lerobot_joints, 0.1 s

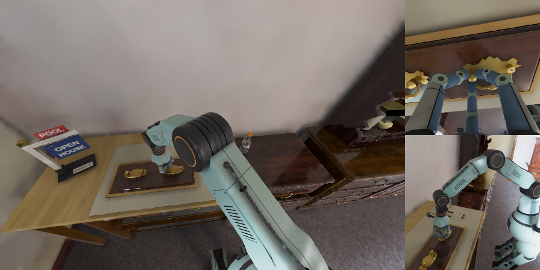R joints -37 48 76 -6 50 168, 463 366 59, -1 0 -100, -61 -79 1, 13, tips 0 -15 147, 13 7 147, -13 7 146. Torso joints 273. Base. Camera 53 202 724, 69 -7 -72, -10 -99 0
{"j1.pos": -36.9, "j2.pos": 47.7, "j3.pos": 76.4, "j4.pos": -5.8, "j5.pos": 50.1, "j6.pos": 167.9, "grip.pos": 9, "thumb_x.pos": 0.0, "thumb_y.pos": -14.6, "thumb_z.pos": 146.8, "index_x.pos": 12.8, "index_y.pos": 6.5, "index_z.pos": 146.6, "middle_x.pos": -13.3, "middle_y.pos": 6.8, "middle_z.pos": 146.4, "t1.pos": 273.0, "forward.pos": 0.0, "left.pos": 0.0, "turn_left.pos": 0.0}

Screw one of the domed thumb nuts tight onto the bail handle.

{"j1.pos": -37.1, "j2.pos": 47.2, "j3.pos": 76.7, "j4.pos": -6.0, "j5.pos": 50.4, "j6.pos": 154.7, "grip.pos": 11, "thumb_x.pos": 0.0, "thumb_y.pos": -16.6, "thumb_z.pos": 146.8, "index_x.pos": 14.8, "index_y.pos": 7.5, "index_z.pos": 146.6, "middle_x.pos": -15.3, "middle_y.pos": 7.8, "middle_z.pos": 146.4, "t1.pos": 273.1, "forward.pos": -0.1, "left.pos": -0.1, "turn_left.pos": 0.0}
